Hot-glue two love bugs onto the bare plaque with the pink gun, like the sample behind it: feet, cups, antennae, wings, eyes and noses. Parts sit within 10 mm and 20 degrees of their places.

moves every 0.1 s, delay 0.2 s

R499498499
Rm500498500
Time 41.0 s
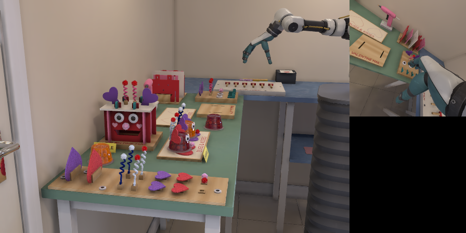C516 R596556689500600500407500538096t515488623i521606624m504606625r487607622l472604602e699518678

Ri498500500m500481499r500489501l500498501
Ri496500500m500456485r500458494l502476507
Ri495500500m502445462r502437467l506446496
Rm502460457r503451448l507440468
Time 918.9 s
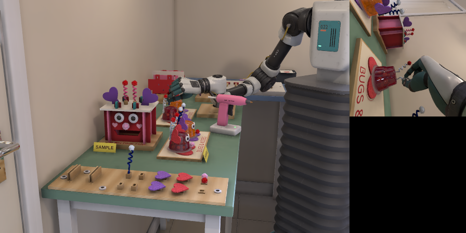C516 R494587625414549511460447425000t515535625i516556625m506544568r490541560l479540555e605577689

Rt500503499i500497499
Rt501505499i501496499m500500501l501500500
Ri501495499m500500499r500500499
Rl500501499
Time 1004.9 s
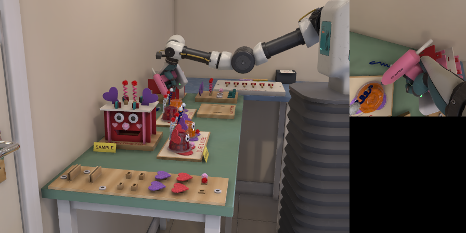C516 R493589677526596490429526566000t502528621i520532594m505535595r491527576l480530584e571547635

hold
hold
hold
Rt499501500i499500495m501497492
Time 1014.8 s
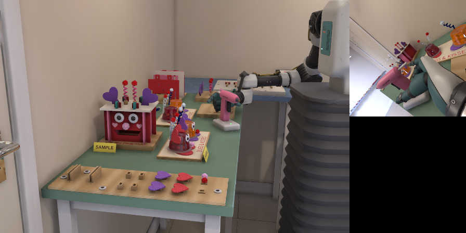C516 R548587611494506400401491505071t515488623i515606624m506544574r490540567l478539561e651569670

R437471581536506499500t500509500i500488500
R429472590538509498500t500509499i500490499
R428478586535513497500t500510499i500488500
R432486577531516496500t500511500i500488500
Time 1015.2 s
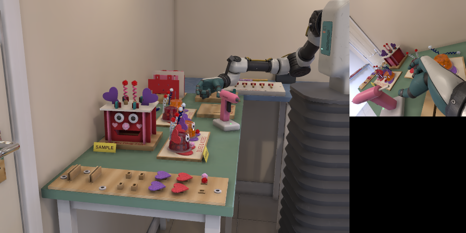C516 R531581634491540409401490506044t515506625i515588625m506544574r490540566l478539560e641558680

R434500563527518494500t500510500i500488500
R433517549523519492500t500509500i500488500
R435533533519519491500t500509500i500495500
R445547512514516491500t500504500i500495500
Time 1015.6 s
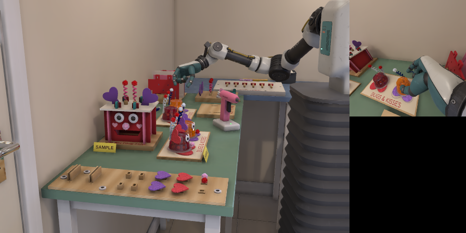C516 R504579664478572434403490522024t515519624i515573625m506544574r490540566l478539560e619561674

R457556496510512491500t500503500
R467559486507509492500t500503499i500495499
R479544485t501514496i502486496m500500498r500501498l501501498
R490527487t500505499i500495499m500500499r500500499l501500499
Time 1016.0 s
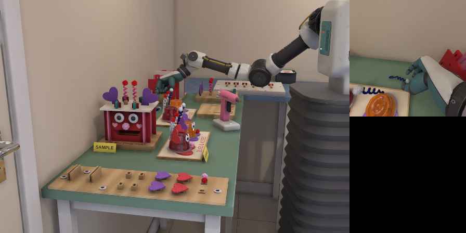C516 R484597670477584451408497539015t515525624i516567625m506544574r490540566l478539560e594564653

R498512492t501511497i501490497m500500498r500500498l500500498
Rt500498501i499502501m500500501r500500501l500500501
Rt499493502i498508502m500500502
Rt499491503i498510503
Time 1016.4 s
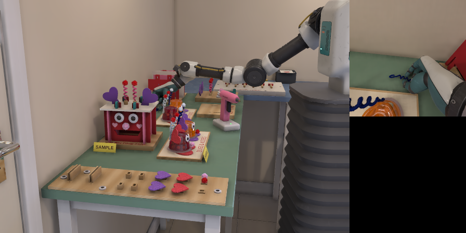C516 R480607667477586454409498541001t516535622i516557623m506544572r490540564l479539558e586562645

Rt499492502
R502500497t499501501i501496500
R502500496t499505500i501493499
R501500495i501493499
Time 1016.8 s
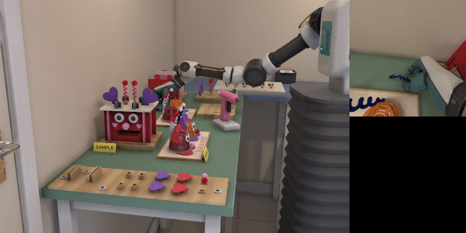C516 R479607667477586454409498541010t516530624i515566626m506544574r490540566l479539559e586562645

R501501495t499505500i500495500
R501498496t500508498i501493498m500500499
R501488497t502522491i504479491m500500497r500500498l500500498
R501478498t503533484i506469483r500500497l501500497
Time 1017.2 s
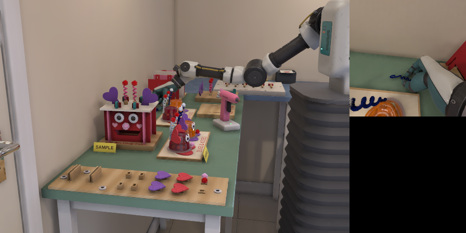C516 R480606666477586454409498541001t516535624i516558625m506544574r490540566l479539559e586563644

R501478499t502524489i502477488m500500497
R502488499t503515494i499484493m500500497r500500497l501501497
Rt504507498i499493497m500500497r500500497
Rt504503499i499497499m500500497l500500498
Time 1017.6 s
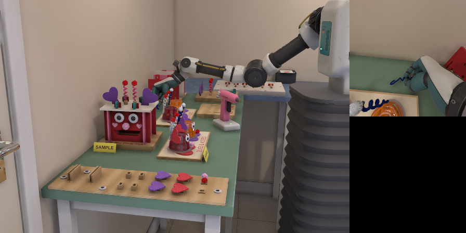C516 R480601666477586454409498541000t512539623i519555624m506544571r490540563l479540557e587563645

Rt503504499i500497499m500500497r500501497l500500498
R501496498503498502500m500500497
R502493497509495507500t501504499i500497499l500501499
R504490497514492511500t500502500i500498500r500501500
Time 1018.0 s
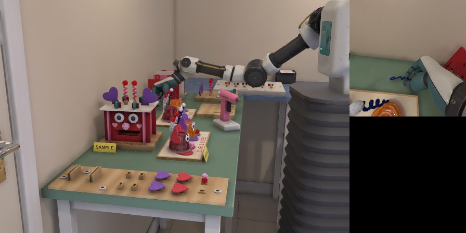C516 R479601666477586454409498541000t514536623i517556624m506544567r490541559l479540554e587563645

R506489497516490513500i500499500m500500501l500500501
R507488497516490512500i500498499r500500501
R507489497516490512500t500504499i500497499m500500502
R508489497515490512500r500500501
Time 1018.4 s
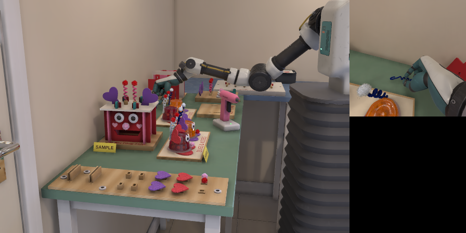C516 R480598665470589467407479529000t514536624i516557625m506544566r490542559l478541554e592567646

R510488498515490513500t500503500r500500501l501500501
R511488499516490513500t500502500i500498500m500500501r500500502
R512488499516490513500m500500502l500499502
R512488498516490513500t501501499
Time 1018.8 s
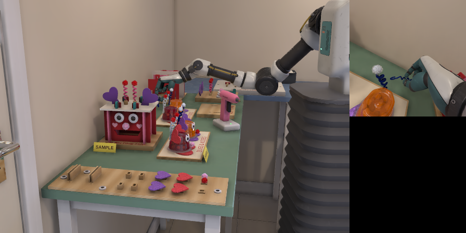C516 R483594665459589481409460511000t513536624i516557625m507544568r490541560l479541555e599572648

R513487498515490512500t501502499m500500502r500499501
R514488497515490512500
R515488496516490512500r500500501l501500501
R516490493516490513500m500500501
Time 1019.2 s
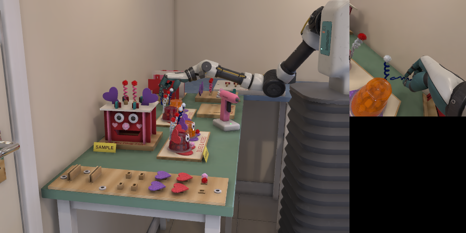C516 R487590666446584493417446490000t514536624i516557625m507544570r490541562l478540556e608575651

R516491491516490513500r500500501
R516495489515490513500
R517497488516490512500
R516499486516490512500
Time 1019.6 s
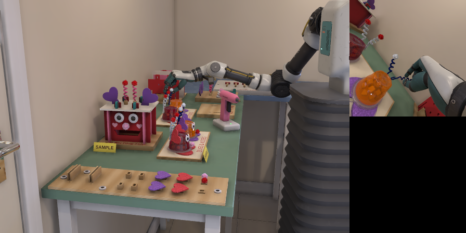C516 R493586663431573502431437464000t514536624i516557625m507544571r490541563l479540557e620576657

R516499486516490512500
R513499487513491511500
R510499490510493508500
R507499493506495505500
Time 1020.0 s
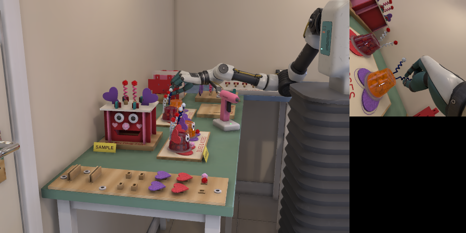C516 R497586659422562506445436446000t514536624i516557625m507544571r490541563l479540557e626576660

hold
R501498498501499501500
Rm500500501
R500498498
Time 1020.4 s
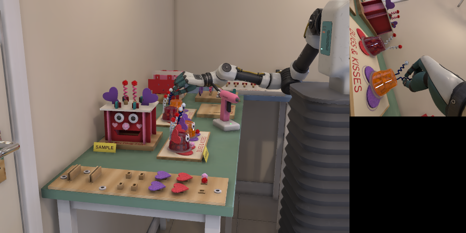C516 R500586658418556506452437438000t514536624i516557625m507544571r490541563l479540557e630574663

R501498498501500499500
R502498499503500498500
R502498499505500497500
R501498499505500498500
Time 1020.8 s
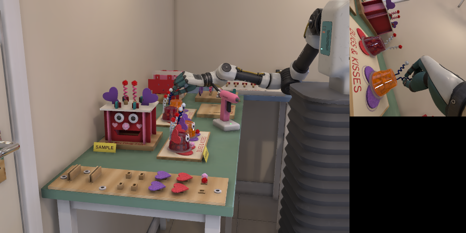C516 R500586658418557507452439437000t514536624i516557625m507544572r490541563l479540557e629575663

hold
hold
R501498499
hold
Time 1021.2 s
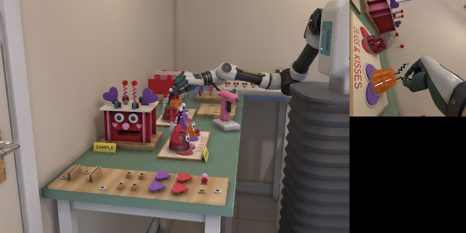C516 R500586658419558510451442435000t514536624i516557625m507544572r490541563l479540557e629575662

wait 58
R501497499
hold
hold
hold
hold
hold
hold
Rt500501500i500499500
Rt499500500i500501500
Rt500498500i500502500
Rt500496500i499504500
Rt500493500i499507500r500500501l500500501
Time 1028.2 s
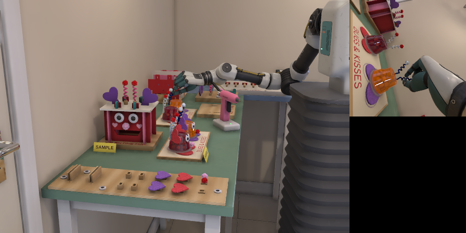C516 R500586658419558510451442435000t514535624i516558626m507544572r490541563l479540557e629575662

Rt501495500m500500501r500500502
Rt501497500m500500502l500500502
Ri500502500
Rr500500501
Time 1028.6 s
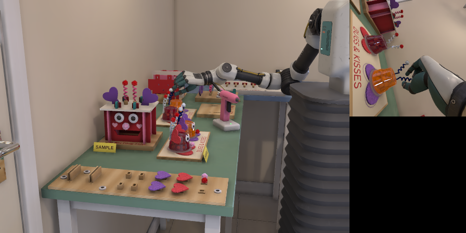C516 R500586658419558510451442435010t515529624i515564625m507544574r490541565l479539559e629575662

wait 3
R506496498
R513492497
R520487496
R522483496
R520482496
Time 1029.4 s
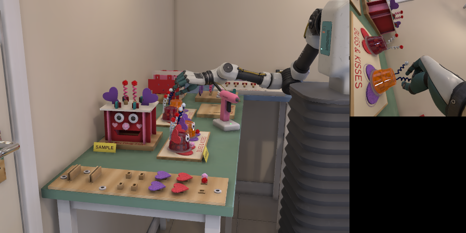C516 R502585658419558510451442435011t515529624i515565625m507544574r490541566l479539559e631574664

R516485497
R509491497
hold
hold
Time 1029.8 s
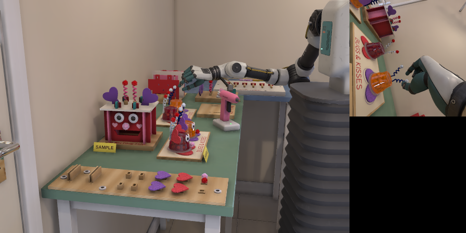C516 R509580657419558510451442435011t515529624i515565625m507544574r490541566l479539559e639570669

hold
R500498499
hold
hold
R500498500
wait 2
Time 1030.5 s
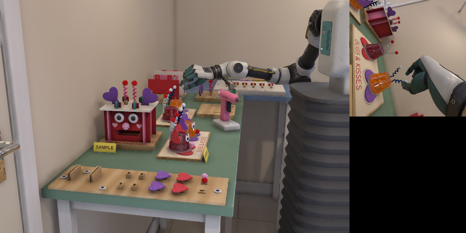C516 R510579657419558509451442435011t515529624i515565625m507544574r490541566l479539559e640569670

hold
R508491490497500493500t500494500i500506500
R516483482493500485500t500485500i500515500
R524474475489503479500
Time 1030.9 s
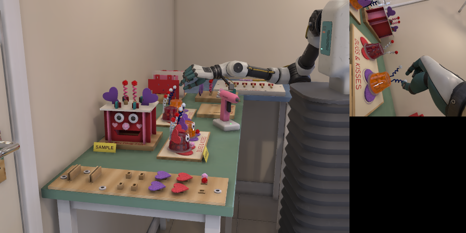C516 R510579657419558509451442435011t515529624i515565625m507544574r490541566l479539559e640569670

R527470474486506475500
R528469469484507472500
R527471467484505471500
R521481470487503475500
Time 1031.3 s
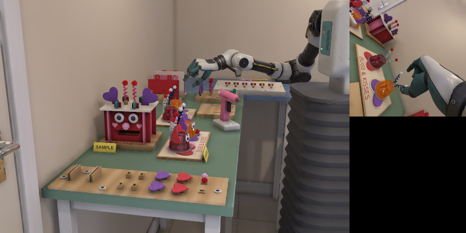C516 R520571648439579502433450446032t515514624i515580626m507544574r490541566l479539559e640562677

R514490477491501481500
R507497486495500489500
hold
hold
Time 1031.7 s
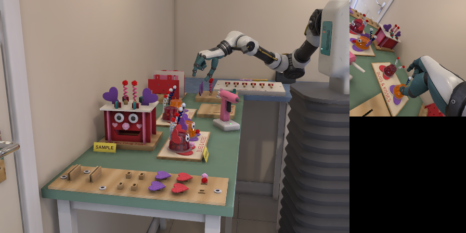C516 R528565638463592492419463455033t515514624i515580625m507544574r490541566l479539559e634560678

hold
hold
hold
hold
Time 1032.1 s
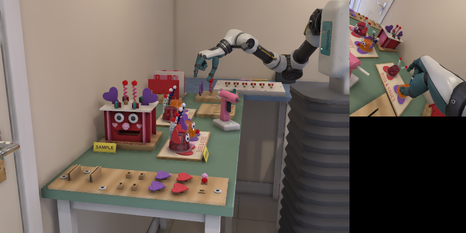C516 R528565637467594490417466455033t515514624i515580625m507544574r490541566l479539559e633561677

R498500498
hold
hold
hold
hold
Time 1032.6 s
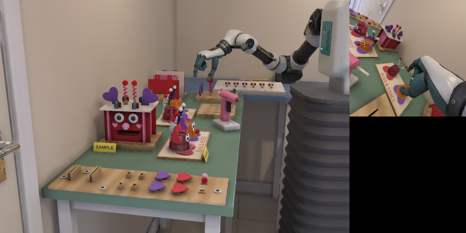C516 R528565637466594490418466455033t515514624i515580625m507544574r490541566l479539559e632562676

B501504501
B502511502
B504520504
B505529506
B507537507
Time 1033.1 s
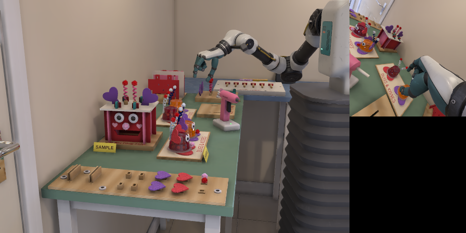C516 R527566635466594490418465455033t515514624i515580625m507544574r490541566l479539559e632562674

B508545509
B510552510
B510558512
B511563512
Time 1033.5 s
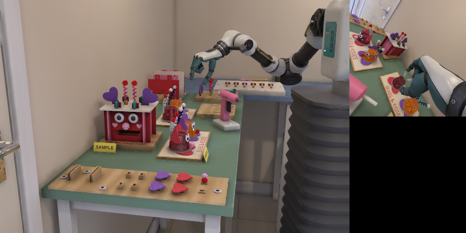C516 R523565615467594489419465453033t515514624i515580625m507544574r490541566l479539559e626563659

B512567513
B513571514
B513573515
B513574515
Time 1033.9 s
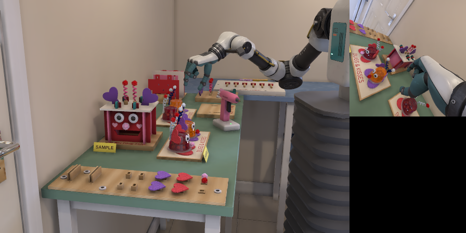C516 R516565585467594488420466450033t515514624i515580625m507544574r490541566l479539559e619563633

B513573514
B513573514
B513571514
B512567514
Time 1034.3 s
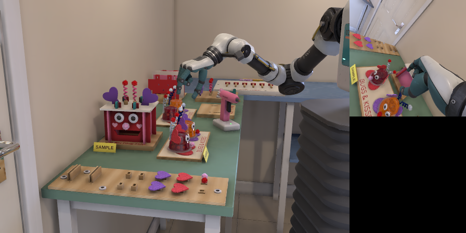C516 R509565545468594486423466446033t515514624i515580625m507544574r490541566l479539559e608562595

B511562513
B510557511
B509551510
B508544509
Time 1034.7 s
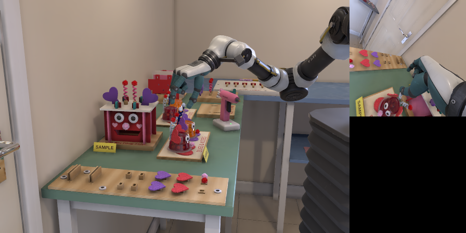C516 R505565517468594485425466444033t515514624i515580625m507544574r490541566l479539559e604562574

B507536507
B505528505
B503520504
B502510503
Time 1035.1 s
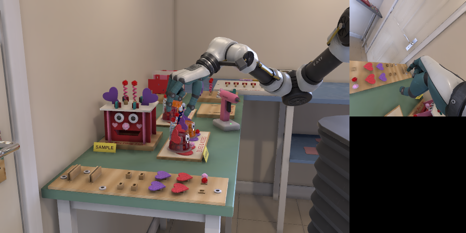C516 R502565495469594485426466442033t515514624i515580625m507544574r490541566l479539559e599561552

hold
hold
hold
hold
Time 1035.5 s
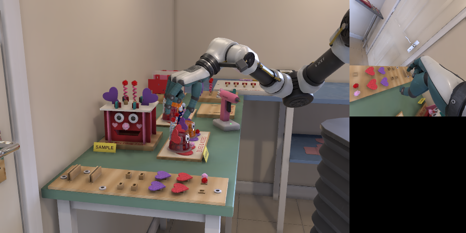C516 R502565492469594484426466442033t515514624i515580625m507544574r490541566l479539559e599561549

hold
hold
hold
hold
